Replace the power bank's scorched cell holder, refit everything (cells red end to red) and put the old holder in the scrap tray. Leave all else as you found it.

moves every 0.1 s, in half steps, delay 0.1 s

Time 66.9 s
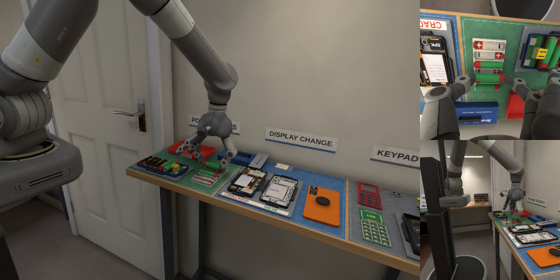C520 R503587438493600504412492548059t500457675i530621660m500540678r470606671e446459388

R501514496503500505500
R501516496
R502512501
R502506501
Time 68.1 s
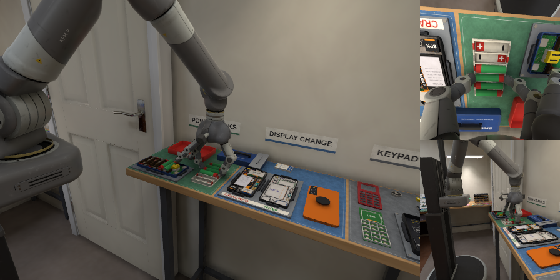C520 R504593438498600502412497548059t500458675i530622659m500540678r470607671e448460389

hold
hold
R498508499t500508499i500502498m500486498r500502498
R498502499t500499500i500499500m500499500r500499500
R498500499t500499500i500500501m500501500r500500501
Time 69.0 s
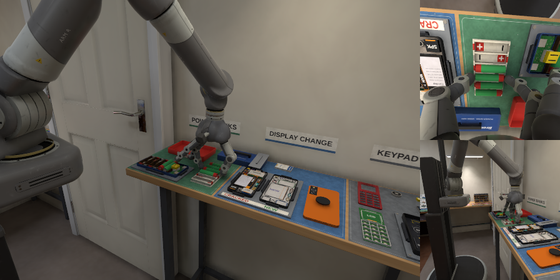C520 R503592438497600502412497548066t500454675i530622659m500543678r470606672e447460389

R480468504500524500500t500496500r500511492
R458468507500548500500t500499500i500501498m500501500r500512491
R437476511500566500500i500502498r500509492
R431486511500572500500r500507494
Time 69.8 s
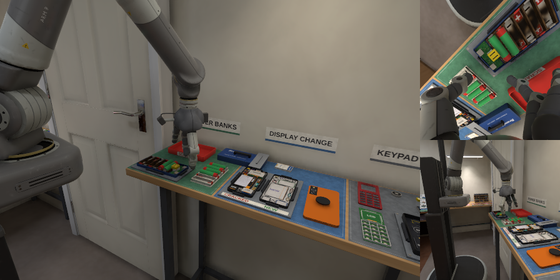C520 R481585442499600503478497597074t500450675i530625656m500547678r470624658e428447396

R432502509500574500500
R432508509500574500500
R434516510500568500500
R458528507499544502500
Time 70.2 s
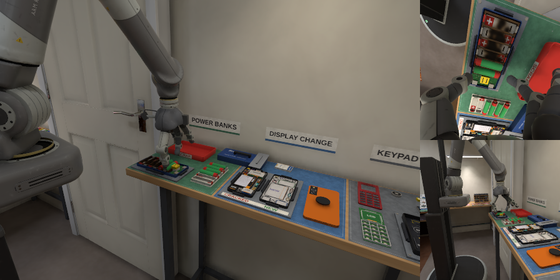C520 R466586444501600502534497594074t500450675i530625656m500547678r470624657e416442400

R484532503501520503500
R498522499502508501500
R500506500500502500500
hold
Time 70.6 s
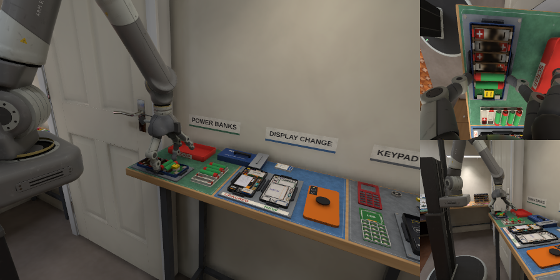C520 R462591445501600503549497587074t500450675i530625656m500547678r470624657e417443403

R500500500
Rt500504500m500496500
Rt500505500m500495500
Rm500495500
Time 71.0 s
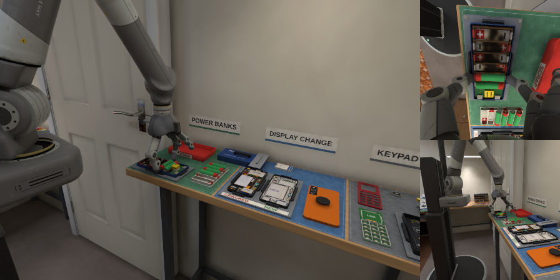C520 R462591445501600502548498588071t500452675i530625656m500546678r470624657e417443403

Rt500505500m500495500
Rt500505500m500495500
Rm500499500
Rt500502500m500496499
Rt500508499i500495505m500486497r500496504
Rt500514498i500493506m500476495r500493506
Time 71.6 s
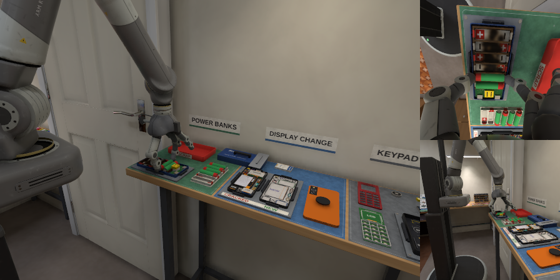C520 R462591445501600502548498588063t500456676i530625656m500542678r470624657e417443403

Rt500517497i500493506m500474494r500493506
Rt500518497i500492506m500473494r500492506
Ri500492506r500492506
R500498500i500492506m500473493r500492506
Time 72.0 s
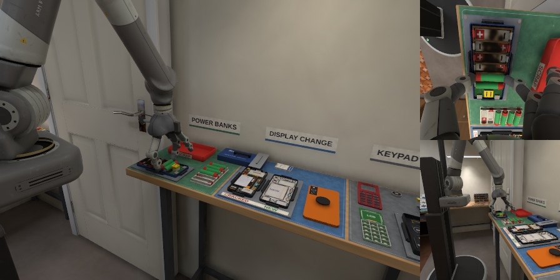C520 R462591445501600502548497588059t500458676i530617663m500540678r470617663e417443403

R500480500i500492505r500492505
R503460499500496500500i500492505r500492505
R516460489502478501500i500492505r500492505
R532472479502456501500i500492505r500492505
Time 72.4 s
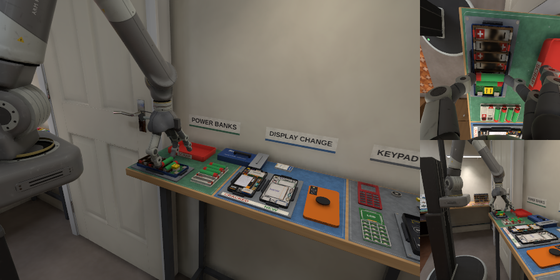C520 R462586445501600502547497588059t500458676i530607670m500540678r470607670e413442401

R550486470502440501500
R557494468502430501500
R556500466502426501500e544514470
R554502465502426501500
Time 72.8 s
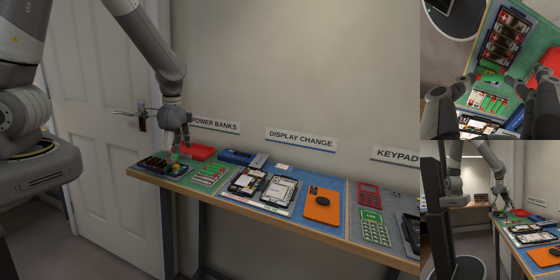C520 R472582439499600504506496600059t500458676i530600675m500540678r470599675e416442397

R556504466502426501500
R555504468502426501500
R555508468502426501500
R556512466502428501500
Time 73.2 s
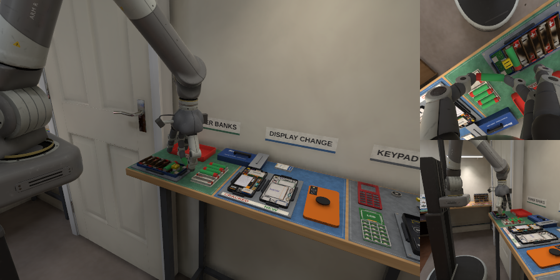C520 R484583431496600505451494587059t500458676i530599675m500540678r470599675e426446390

R550518470503434499500
R540522475503444499500
R521514486502466501500
hold
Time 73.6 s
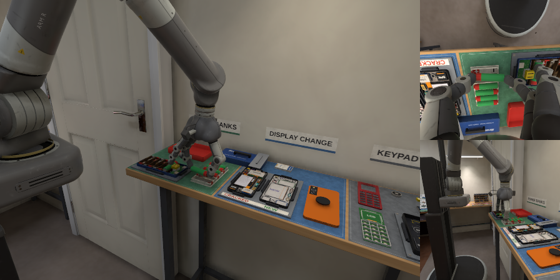C520 R494587424493600504415492552059t500458676i530599675m500540678r470599675e436452383

hold
hold
Ri500505497r500505497
Ri500510494r500510494
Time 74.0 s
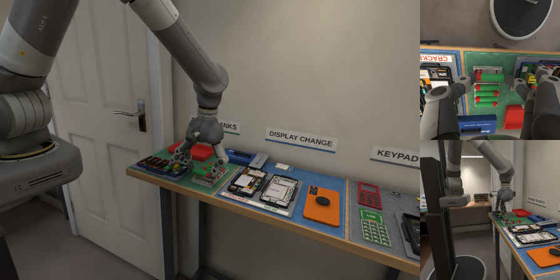C520 R495587424493600504413492548059t500458676i530599675m500540678r470599675e437453382

Ri500510494r500510494
Ri500510494r500510494
Ri500509493r500509493
Ri500508494r500508494
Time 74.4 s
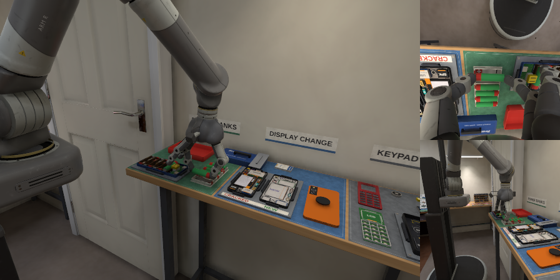C520 R495587424493600504413492548059t500458676i530610669m500540678r470610669e437453382

Ri500504497r500504497
Ri500504497r500504497
hold
hold
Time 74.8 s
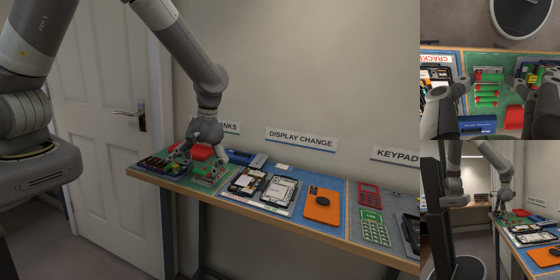C520 R495587424493600504413492548059t500458676i530616665m500540678r470616665e437453382

R501508498501500503500
R503514497
R503516497501500503500
R500512500
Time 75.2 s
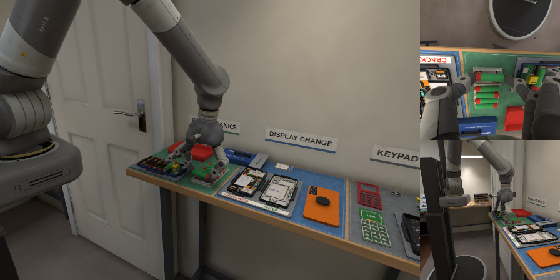C520 R495589423491600504413490548059t500458676i530617664m500540678r470617664e439454382

R503506499
R504502499
R502504501496500492500
R495508503492500485500
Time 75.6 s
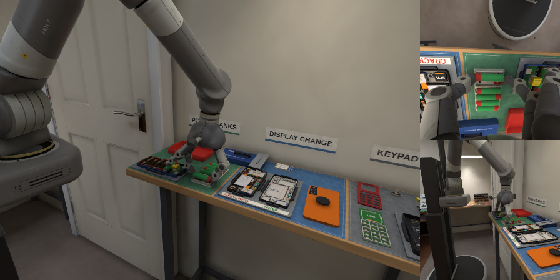C520 R496591423491599505413490548059t500458676i530617664m500540678r470617664e441455382

R495512503
R497514501
R501518498
R499518497
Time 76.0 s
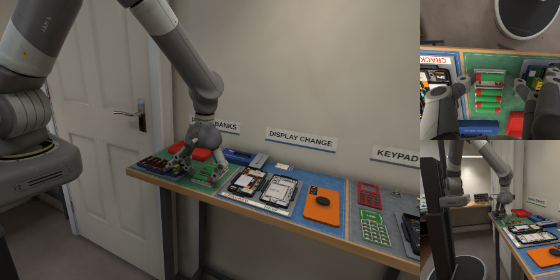C520 R496593424498600501412497548059t500458676i530617664m500540678r470617664e439454385

R498516499
hold
hold
R498508499t500508499i500502499m500486498r500502499
R498502499499500502500t500499500i500499500m500499500r500499500
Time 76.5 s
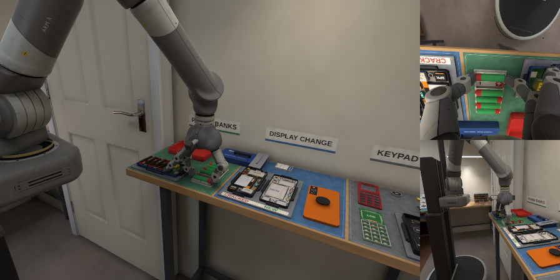C520 R496593423498600501412498548059t500458675i530617664m500541677r470617664e439454385

R498500499t500498500i500499500m500501500r500499500
R498498499t500497500m500502500
R498496499t500497500i500504497m500503500r500501500
R498492499500502500500t500494500i500507495m500505500r500507494
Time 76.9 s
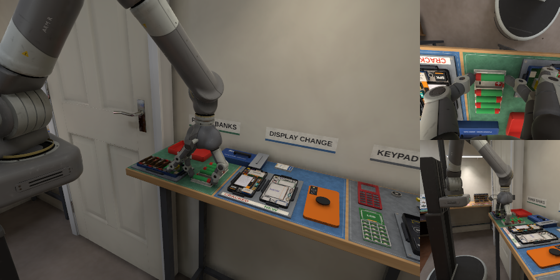C520 R496593424498600501412498548064t500456676i530612668m500543678r470612667e439454385

R494480504500512500500i500509493r500507494
R486468510500526500500i500509492r500510492
R470470520500548500500
R455478527500566500500i500505496r500505496
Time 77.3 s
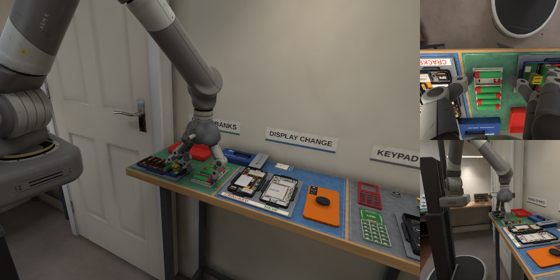C520 R494589425498600501418498557073t500451676i530620662m500547678r470619662e435451386

R450486530500572500500r500502498
R452492530500572500500
R453496529500572500500
R455496529502574501500r500503497
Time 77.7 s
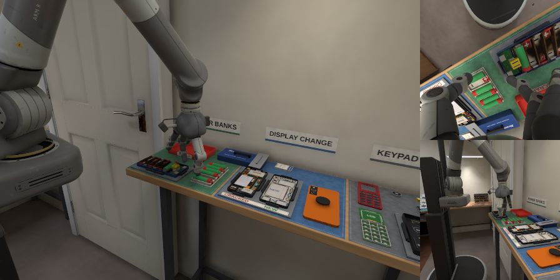C520 R484585431499600502458498591074t500450676i530624657m500547678r470623659e426446393

R452498530501574503500
R452502530499572502500
R452508530500572500500
R455514529500568500500
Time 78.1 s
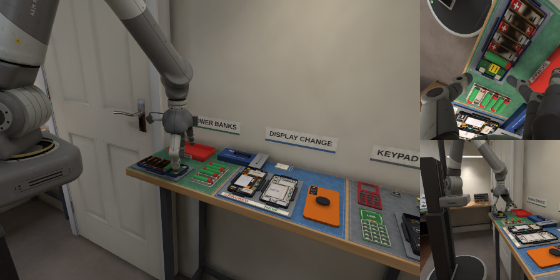C520 R474585438500600502513498599074t500450676i530624657m500547678r470622659e419443398

R468526519502546501500
R489532509502522501500
R498522499
hold
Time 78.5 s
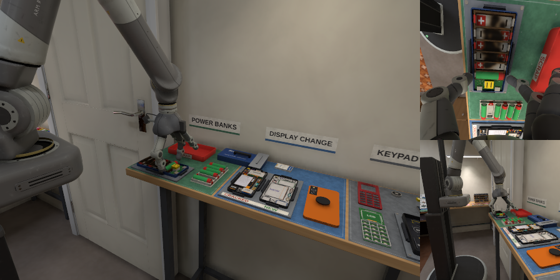C520 R467590442501600502548497588074t500450676i530624657m500547678r470622659e418443402

R498500499500500500500
hold
hold
Rt500504500m500496500r500502498
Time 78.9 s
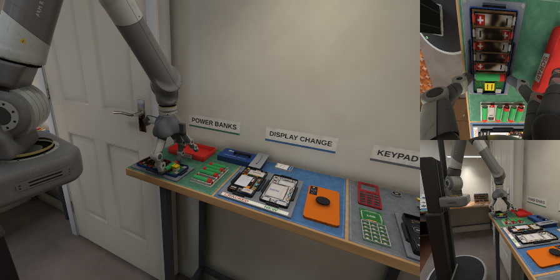C520 R467591442501600502548497588074t500450676i530624657m500547678r470622659e419444403

Rt500505500m500495500
Rt500505500
Rt500505500m500495500r500503497
Rt500500501m500495500
Rt500499500
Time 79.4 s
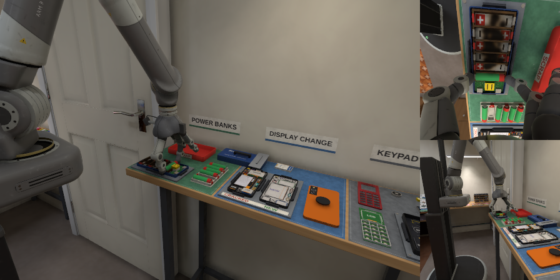C520 R467591442501600502548497588065t500454676i530624657m500543678r470621660e419444403

Rt500504500m500495500r500503497
R500500500t500506499i500497503m500494499r500501499
Rt500507499i500496504m500493499r500499500
Rt500507499i500495504m500491499r500499500
R500496500t500507499i500496503m500489498r500499500
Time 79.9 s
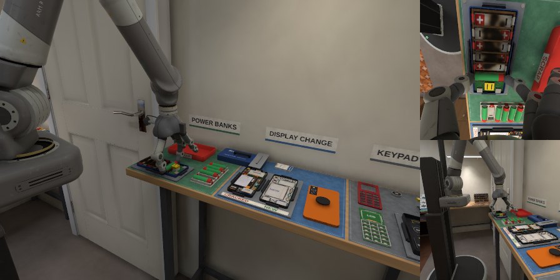C520 R467591442501600502548497588063t500455676i530623659m500541678r470619662e419444403

R500478500t500508499i500497502m500488498r500501499
R503460499500496500500t500509499m500486498r500502498
R517460493500476500500i500502499m500486497r500503498
R532474485502456501500t500511499i500502498m500484497r500502498
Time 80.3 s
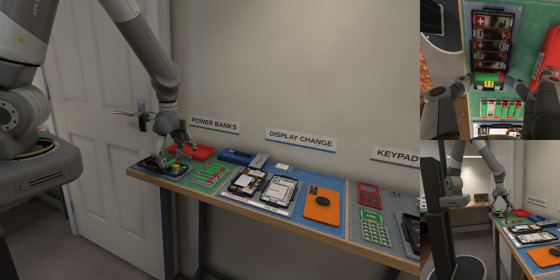C520 R467586442501600502547497588060t500456676i530613667m500540678r470613667e415442401

R546488482502440501500
R551496479502430501500t500512498i500499500m500482496r500500499e538512475
R551500479504426501500t500513498i500494504m500480496r500495504
R552502477504426501500i500492505m500479495r500492505
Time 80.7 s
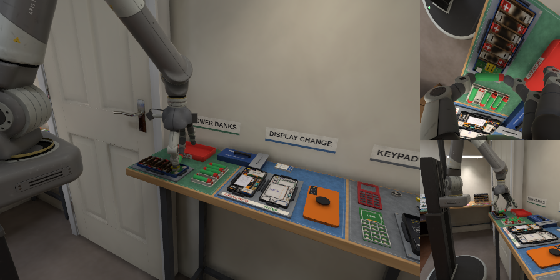C520 R476583438499600504506496600060t500457676i530614666m500540678r470614666e419443397

R551504479502426501500t500514497i500492505m500478495r500492505
R551504481502428501500t500515497i500493504m500477495r500497502
R551506479502428501500t500516497i500493504m500476494r500495503
R552510477503428499500t500517497i500493503m500475494r500495503
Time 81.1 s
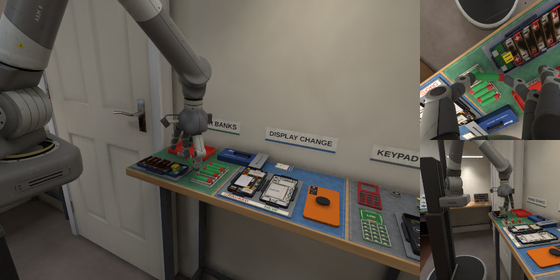C520 R487583433495600505451494587059t500457676i530605671m500540678r470606671e429447391

R546518482503432499500t500517496i500494503m500473493r500496502
R537520485502442501500i500495502r500497502
R522514490502466501500r500497502
R508504496501488498500
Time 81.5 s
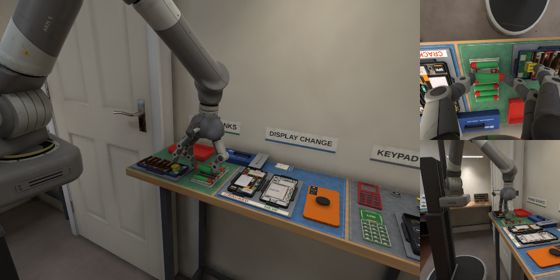C520 R497587429493600504415492552059t500457676i530598675m500540678r470602673e439454385

Ri500498501r500499500
hold
Ri500507497r500505497
R500500500i500510495r500510494
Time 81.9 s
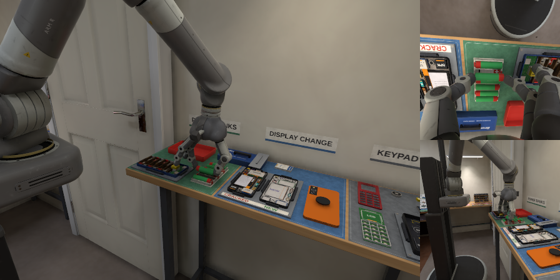C520 R498587429493600504412492547059t500457676i530595676m500540678r470599675e440454385

Ri500510495r500510494
Ri500510494r500510494
Ri500510494r500509493
Ri500510494r500509493
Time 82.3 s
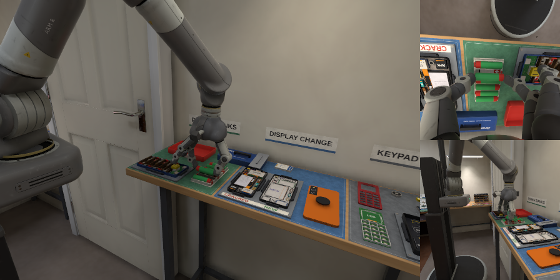C520 R498587429493600504412492547059t500457676i530606670m500540678r470610668e440454385

Ri500509493r500508494
Ri500509493r500509493
hold
hold
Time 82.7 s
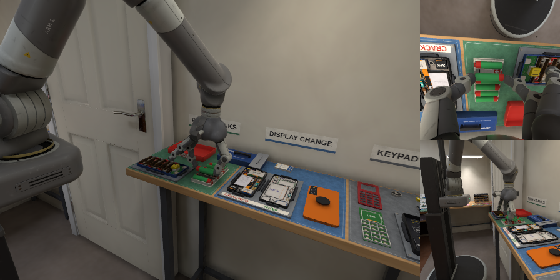C520 R498587429493600504412492547059t500457676i530618663m500540678r470622660e440454385

R500506500501500504500
R503514499502502507500
R503516499
R500514500502500501500
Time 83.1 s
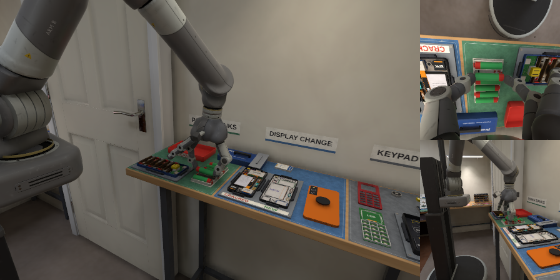C520 R498589428491599504413490548059t500457676i530622659m500540678r470623659e442456384

R500506500
R505502497
R503504499496500492500
R497508501492500485500
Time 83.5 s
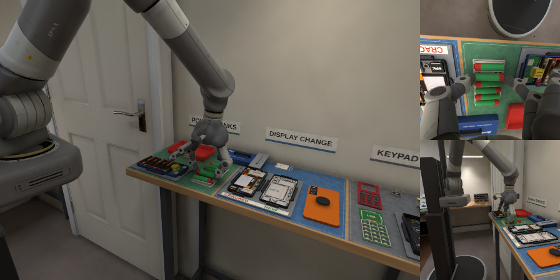C520 R499591428490599505413489548059t500457676i530622659m500540678r470623659e443457384

R494512504
R497514501
R501516498
R498518499
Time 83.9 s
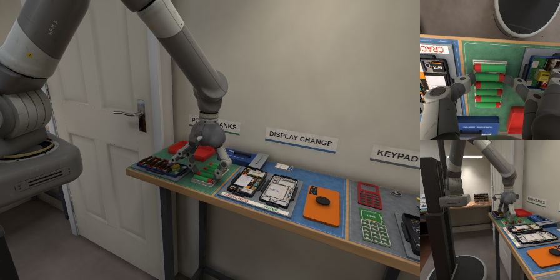C520 R499593428497600502412497548059t500458675i530622659m500540678r470623659e442455387

hold
R498514499
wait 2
R498508499t500508499i500502498m500486498
R498502499t500500501i500499500m500499500r500501500
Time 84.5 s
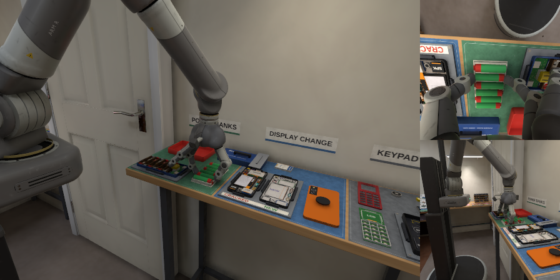C520 R499593428497600502412497548059t500457675i530622659m500540677r470623659e442456387

R498498499t500499500i500499500m500501500
R498496499t500497500i500500501m500502500
R497496501t500497500m500503500
R497494501t500495500i500501500m500506500
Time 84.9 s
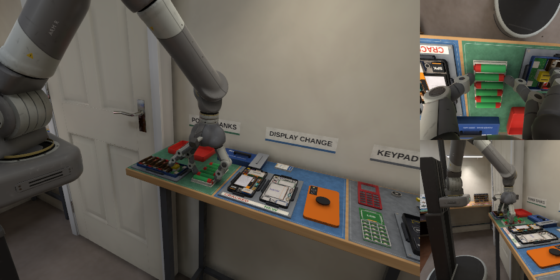C520 R498593428497600502412496548064t500455676i530622659m500542678r470623658e441455387

R500484500t500495500i500501499r500501499
R500474500t500497500i500501499
R500482500i500501499r500501499
R500494500
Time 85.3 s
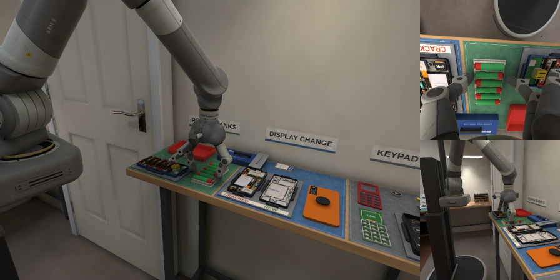C520 R498589429497600502412496548073t500451676i530621660m500547678r470624658e439454387

Ri500505496
hold
R497498501498504499500t500504500i500502498m500496500
R485490506500528500500t500512500m500488500
